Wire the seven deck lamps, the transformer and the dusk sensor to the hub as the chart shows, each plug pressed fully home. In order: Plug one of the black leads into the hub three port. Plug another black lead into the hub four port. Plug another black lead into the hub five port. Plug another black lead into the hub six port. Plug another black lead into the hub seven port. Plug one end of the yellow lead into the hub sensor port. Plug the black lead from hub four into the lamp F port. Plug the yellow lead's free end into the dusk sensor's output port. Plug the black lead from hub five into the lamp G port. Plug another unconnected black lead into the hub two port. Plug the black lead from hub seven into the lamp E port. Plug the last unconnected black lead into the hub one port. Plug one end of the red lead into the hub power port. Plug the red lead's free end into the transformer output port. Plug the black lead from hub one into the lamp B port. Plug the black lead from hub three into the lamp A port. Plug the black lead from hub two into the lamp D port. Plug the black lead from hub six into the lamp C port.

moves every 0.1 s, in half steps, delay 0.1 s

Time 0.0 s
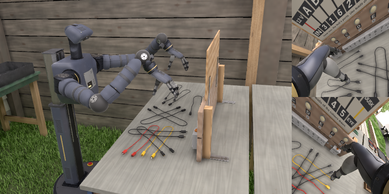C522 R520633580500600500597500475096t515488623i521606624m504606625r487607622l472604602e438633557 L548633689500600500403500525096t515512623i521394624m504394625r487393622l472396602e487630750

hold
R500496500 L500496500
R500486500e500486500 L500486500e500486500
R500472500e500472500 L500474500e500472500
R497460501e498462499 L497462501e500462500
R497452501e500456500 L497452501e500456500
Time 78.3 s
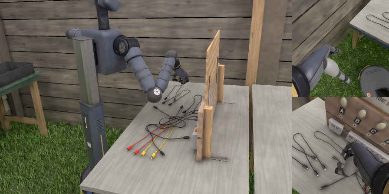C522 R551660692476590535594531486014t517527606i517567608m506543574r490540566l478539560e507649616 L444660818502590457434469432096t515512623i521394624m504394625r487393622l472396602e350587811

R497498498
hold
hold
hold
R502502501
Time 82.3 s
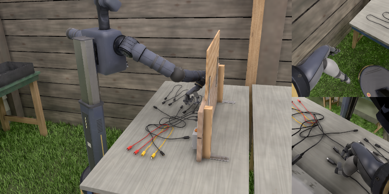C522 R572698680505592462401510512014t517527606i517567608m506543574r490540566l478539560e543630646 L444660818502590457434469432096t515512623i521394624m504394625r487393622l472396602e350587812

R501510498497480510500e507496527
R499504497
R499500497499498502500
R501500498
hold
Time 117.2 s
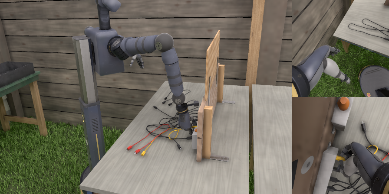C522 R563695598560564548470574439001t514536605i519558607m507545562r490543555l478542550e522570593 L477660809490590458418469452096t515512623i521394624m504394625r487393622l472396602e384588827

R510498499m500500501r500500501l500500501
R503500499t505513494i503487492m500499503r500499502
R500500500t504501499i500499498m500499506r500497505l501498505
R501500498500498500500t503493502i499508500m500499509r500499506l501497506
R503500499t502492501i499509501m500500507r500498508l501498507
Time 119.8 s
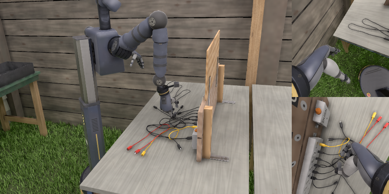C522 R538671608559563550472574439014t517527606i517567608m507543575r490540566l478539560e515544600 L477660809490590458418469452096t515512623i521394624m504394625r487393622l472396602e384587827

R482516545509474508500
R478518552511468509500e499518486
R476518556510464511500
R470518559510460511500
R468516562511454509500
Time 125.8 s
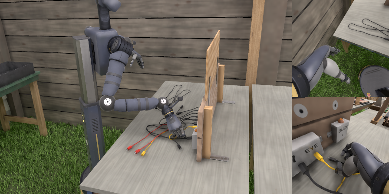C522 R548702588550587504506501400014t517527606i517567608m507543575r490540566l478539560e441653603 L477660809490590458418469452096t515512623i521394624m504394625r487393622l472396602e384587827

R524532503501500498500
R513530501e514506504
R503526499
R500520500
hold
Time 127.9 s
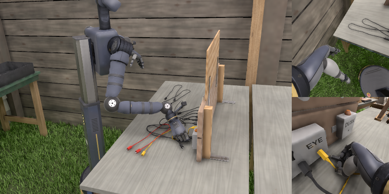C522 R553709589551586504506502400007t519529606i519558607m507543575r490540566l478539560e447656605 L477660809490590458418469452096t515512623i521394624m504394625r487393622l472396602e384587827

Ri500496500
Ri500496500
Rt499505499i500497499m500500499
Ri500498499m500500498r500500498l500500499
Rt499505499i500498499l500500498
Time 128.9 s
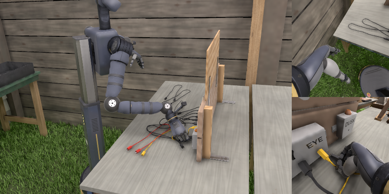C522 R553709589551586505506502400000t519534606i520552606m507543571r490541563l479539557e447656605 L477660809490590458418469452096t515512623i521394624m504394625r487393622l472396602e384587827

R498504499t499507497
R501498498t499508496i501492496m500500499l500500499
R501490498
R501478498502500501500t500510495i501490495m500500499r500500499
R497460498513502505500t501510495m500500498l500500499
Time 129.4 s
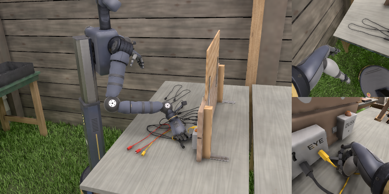C522 R553708589550586505506502400000t518535606i523550607m507544569r490541561l479540555e447656605 L477660809490590458418469452096t515512623i521394624m504394625r487393622l472396602e384587827

R491440499532502512500i498492495m500500497r500501497l500501498e504472458
R483424501553504517500t502512494i501490493e506472459
R471412506570506519500t502513493i502488492m500500497l500501498
R463406515573510513500r499501498l500501498
R460402525561516506500t503514493m500501498l500500499
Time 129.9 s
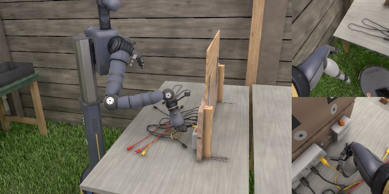C522 R548689591541582540498544410000t517535606i520550607m507544565r490542558l478541553e448650598 L477660809490590458418469452096t515512623i521394624m504394625r487393622l472396602e384587827

R473412526541524501500i503487491
R499426521518530497500t503515492m500500501
R532448509499532497500i503486490r500500501
R561472495488530497500t503516491e568500484
R569492485487524499500t503517491i503485490e570494481
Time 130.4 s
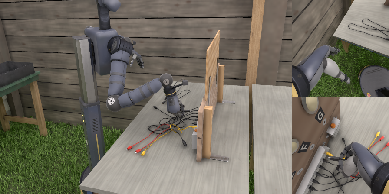C522 R546670596552571547481563425000t517535606i519550607m507544565r490543557l478541552e452651598 L477660809490590458418469452096t515512623i521394624m504394625r487393622l472396602e384587827

R556500484490514501500t503514493i503488492m500501499r500500499
R531500491495506501500t502510495i502491494m500501498r500500498l500501499
R511500497i502490494
hold
hold
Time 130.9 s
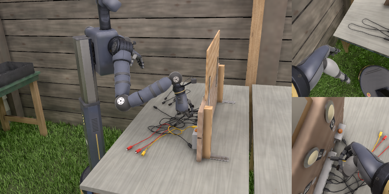C522 R559670592557575535472557423000t517535606i519550607m507545563r490543556l478542551e464650595 L477660809490590458418469452096t515512623i521394624m504394625r487393622l472396602e384587827

hold
hold
hold
hold
hold
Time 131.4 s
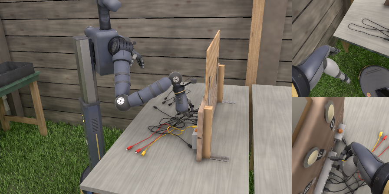C522 R559670592557575535472558423000t516535606i519550607m507545563r490543556l478542551e464650595 L477660809490590458418469452096t515512623i521394624m504394625r487393622l472396602e384587827

R498500499501510505500
R497502501503518511500
R499502502505522512500
R497502501505520512500e523490493
R497500501502512508500
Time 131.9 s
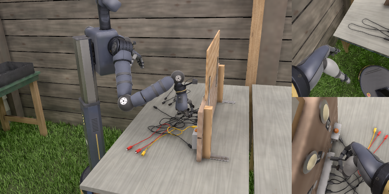C522 R558670593555578530458557429000t516535606i519550607m507545563r490543556l478542551e468651596 L477660809490590458418469452096t515512623i521394624m504394625r487393622l472396602e384587827

hold
hold
hold
R502500501505500508500e510488487
R504498500509498512500e519478479
R515498495e522478478
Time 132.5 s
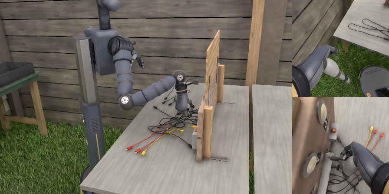C522 R558670593553580529453556432000t516535606i519550607m507545563r490543556l478542551e470648593 L477660809490590458418469452096t515512623i521394624m504394625r487393622l472396602e384587827

R521500492e518480481
R518500492e515480483
R515498495e511482486
R512498495500500500500e508482486
R509500496e507484488
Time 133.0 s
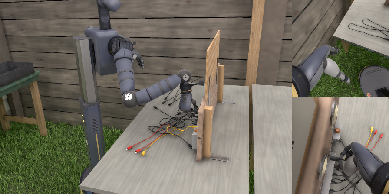C522 R562670591550581532452556433000t516535606i519550607m507545563r490543556l478542551e475643588 L477660809490590458418469452096t515512623i521394624m504394625r487393622l472396602e384587827

R511498497e508488491
R515498498t503513494i503488492
R519498495t503515492i503486490
R522498494t504517491i504485489
R523498493t504518489i504483487
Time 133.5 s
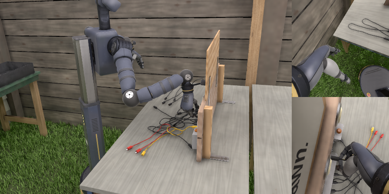C522 R564670591549581532451556433000t516536606i519551608m507545563r490543556l478542551e477640586 L476660809490590458418469452096t515512623i521394624m504394625r487393622l472396602e384587827

R523500493t504520488i504481485
Rt505520487i505480484
R519496495i505480485
hold
hold
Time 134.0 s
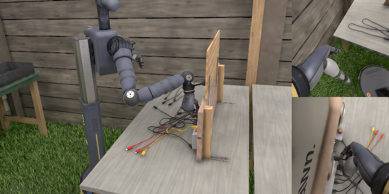C522 R565670590549581532451556433000t515537605i519551607m507545563r490543556l478542551e478640586 L476660809491590458418469452096t515512623i521394624m504394625r487393622l472396602e384587827

Lm500501500
Li498500500m500515500r500508501l500501501
Li496500500m500547485r500538496l502520507
Li495500500m501556465r502563471l505552499
Li496500500m502544453r502555450l507563472
Lm502519463r502529450l505543453
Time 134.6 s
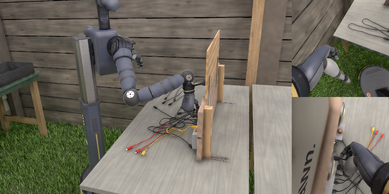C522 R565670590549581532451556433000t515537605i519551607m507545563r490543556l478542551e478640587 L476660809491590458418469452081t515512623i518394624m504437612r487431617l473418609e384587827

Lr501506474l502516460
Lm501501494l500501483
Lr501500498l501500497
R514498497t504517490i504483487l501499500 Lm500500499l501500498
R505500499t503507496i501495495m499500503r500500503l501498502
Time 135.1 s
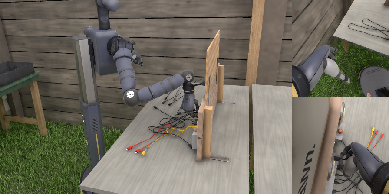C522 R565670590549581532451556433000t515537605i519551607m507545563r490543556l478542551e478640587 L476660809491590458418469452072t515512623i515395624m506456575r490460570l478462563e384587827

R500500500t502495501i499510499m500497507r500498508l501498506 Lr500500498
Rt502490501i498515500m500499506r500499506l501498507 Ll500500498
Rt502490501i498516501
Rt502489502i499510501m500500502r500500502l500499503
R496498500t501496501i500503501m499500505r500500502l500500502 Ll500499499
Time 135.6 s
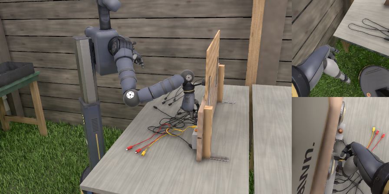C522 R565670591550581532452556433006t517532606i518562607m507543569r490541563l479539557e477640587 L477660809490590458418469452072t515512623i515395624m506456574r490460567l479462560e384587827

R492492498t500499500i500499500
R487482495500498500500r500500502e490488489
R481472493499494502500m500500501r500499501e484474476
R474464496497484501500e477460465
R472462504497472501500e471448459
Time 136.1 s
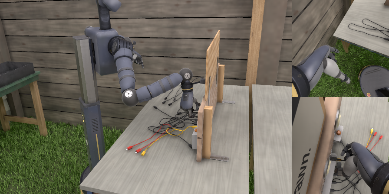C522 R563667590549581532452556432015t518526606i517568608m506543574r490541565l479539560e475638584 L477660809490590458418469452072t515512623i515395624m506456574r490460567l479461559e384587827

R471466518496460502500t500501500e470444461
R474476531495450501500e471458474
R475484541494446499500e473478486
R479488548494446499500
R483492553494446499500
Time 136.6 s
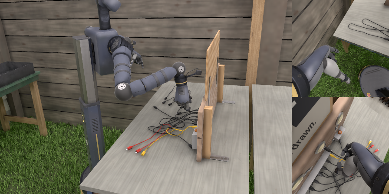C522 R554659596534583544483552416014t518527606i517567608m506543574r490540566l479539560e467626576 L477660809490590458418469452072t515512623i515395624m506456574r490460567l479461559e384587827

R487494553494446499500
R489498554494444499500
R491498555495444497500
R494498557498446496500
R494498557498446496500
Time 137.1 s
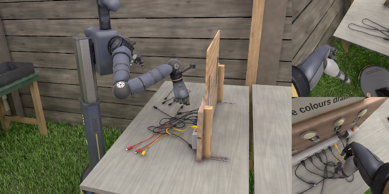C522 R549658611510586551528546416014t518527606i517567608m506543574r490540566l479539560e466624575 L477660809490590458418469452072t515512623i515395624m506456574r490460567l479461559e384587827

R496498558496446495500
R497498559496446495500
R497500559497446493500
R499500557499446495500
R500500558499448495500
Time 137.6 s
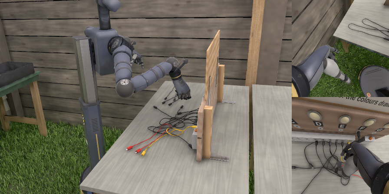C522 R547657627488588546568541440014t518527606i517567608m506543574r490540566l479539560e470621573 L477660809490590458418469452072t515512623i515395624m506456574r490460567l479461559e384587827

R500502558500448493500
R499502560500446493500
R501502561501446494500
R502502559501446494500e546466497
R502504559503446495500e552456498
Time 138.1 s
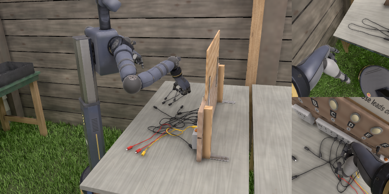C522 R546658643472589535591536481014t518527606i517567608m506543574r490540566l479539560e481615573 L477660809490590458418469452072t515512623i515395624m506456574r490460567l479461559e384587827

R502504559504448493500e556446500
R502506555504450493500e558438504
R501506545503458495500e555440509
R502506532502472497500
R501504517503486499500
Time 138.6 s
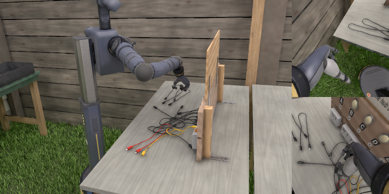C522 R546659656463590521592532524014t518527606i517567608m506543574r490540566l479539560e496600574 L477660809490590458418469452072t515512623i515395624m506456574r490460567l479461559e384587827

R501502505503494499500
hold
hold
hold
B498500504
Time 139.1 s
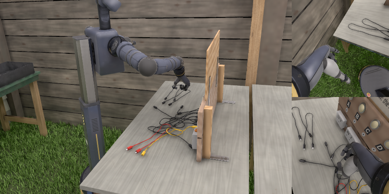C522 R546660659462591519589530534014t518527606i517567608m506543574r490540566l479539560e499595575 L477660809490590458418469452072t515512623i515395624m506456574r490460567l479461559e384587827

B492500515
B483500530
R495496501 L493498500 B475499545
B468498558
B464498566
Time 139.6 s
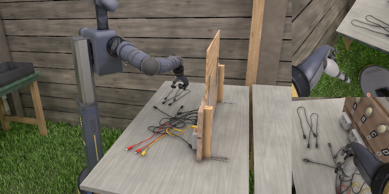C522 R544661664461590517587531539014t518527606i517567608m506543574r490540566l479539560e503595578 L466660809492590458421469447072t515512623i515395624m506456574r490460567l479461559e367587820

B461498568
L499498497 B461498569
R503502499 B463498567
B467498560
B472498549
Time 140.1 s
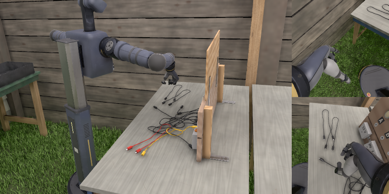C522 R528660687458591505573530561014t518527606i517567608m506543574r490540566l479539560e513594592 L412660804505590458439469427072t515512623i515395624m506456574r490460567l479461559e319587790

R502502501 L503502502 B480499535
R503502499 L506502501 B489499519
R505502499 B496500504
L508500502 B500500494
B501500488
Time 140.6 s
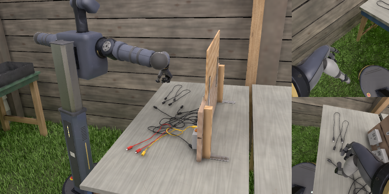C522 R520660694458591500566530569014t518527606i517567608m506543574r490540566l479539560e515595597 L391660797510590459447469421072t515512623i515395624m506456574r490460567l479461559e300587773

B500500482
B500500476
R498500496 B500500470
R502500497 L503500499 B500500464
B500500458
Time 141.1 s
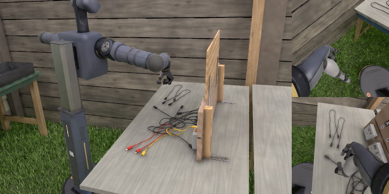C522 R521660686458591503570530565014t518527606i517567608m506543574r490540566l479539560e509595588 L400660798507590458443469424072t515512623i515395624m506456574r490460567l479461559e309587780

L502500501 B500500452
B500500447
R498500499 B500500443
L501500498 B500500438
B500500434
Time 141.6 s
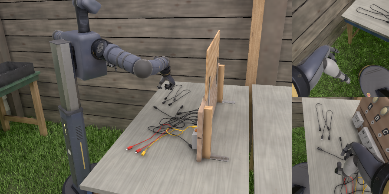C522 R522660660459591511581530550014t518527606i517567608m506543574r490540566l479539560e491596569 L426660794498590457429469437072t515512623i515395624m506456574r490460567l479461559e331588795

R501500498500502500500 B500500430
B500500427
R498500499 B500500423
B500500421
B500500419
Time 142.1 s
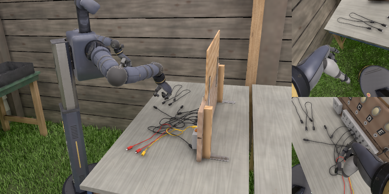C522 R516660630463591521591530528014t518527606i517567608m506543574r490540566l479539560e460597547 L455660783488590459416469456072t515512623i515395624m506456574r490460567l479461559e367588807

B500500417
B500500416
B500500415
B500500415
B500500415
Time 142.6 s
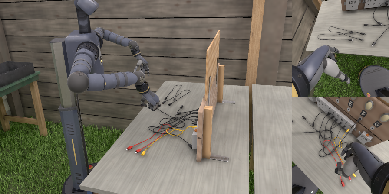C522 R498660595472591531595530499014t518527606i517567608m506543574r490540566l479539560e419597532 L487660760476590465406469484072t515512623i515395624m506456574r490460567l479461559e411588810

B500500416
B500500417
B500500419
B500500421
B500500423
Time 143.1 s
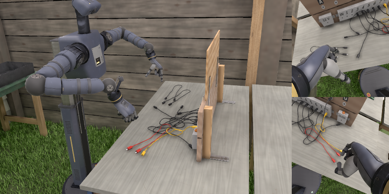C522 R466660564484591539589530466014t518527606i517567608m506543574r490540566l479539560e375597532 L512660723465590475407469517072t515512623i515395624m506456574r490460567l479461559e454588798

B500500426
B500500430
B500500435
B500500439
B500500443
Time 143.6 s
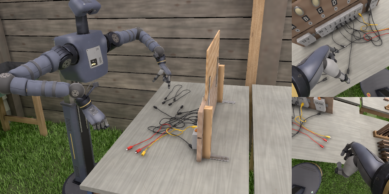C522 R435660549495591542576530443014t518527606i517567608m506543574r490540566l479539560e338597543 L522660689460590485415469542072t515512623i515395624m506456574r490460567l479461559e486588777

B500500448
B500500453
R502500501 B500500459
B500500465
L501500503 B500500471
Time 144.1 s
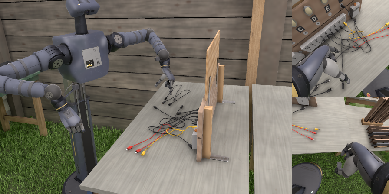C522 R413660544503591542565530430014t518527606i517567608m506543574r490540566l479539560e315596556 L524660666458590493423469556072t515512623i515395624m506456574r490460567l479461559e505588758

B500500476
B500500483
R502500501500498500500 B500500489
hold
L502500501
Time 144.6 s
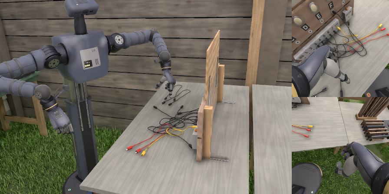C522 R402660543507591542559530425014t518527606i517567608m506543574r490540566l479539560e306596562 L523660655457590496429469563072t515512623i515395624m506456574r490460567l479461559e512588749

hold
hold
hold
L490498485503500502500t500497501i500508502
L479496464509498505500t500489501i500516500
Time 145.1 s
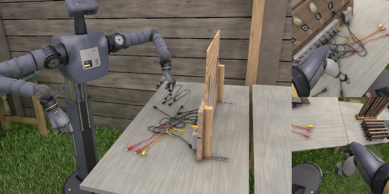C522 R401660543507591542559530425014t518527606i517567608m506543574r490540566l479539560e306595562 L523660654457590497429469563072t515512623i515395624m506456574r490460567l479461559e512587749

L464496435514498511500t500489501i500516498
L454500412518496513500t500488500i500512493
L451504394516496512500t500491496i501513483
L451510387512494512500t500489490i501511485
L455516385507492509500t501487483i501510490
